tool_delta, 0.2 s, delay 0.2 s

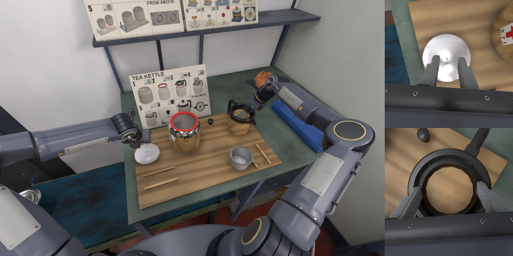R 260 571 633, -35 90 26, 61 1 79, 89. L -223 592 453, -1 91 42, 100 0 2, 29. Base. Head -10 48. Camera 719, 0 74 67, 100 0 0

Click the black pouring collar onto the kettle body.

R506500488500500500511 L500499500 B500500500 E500500
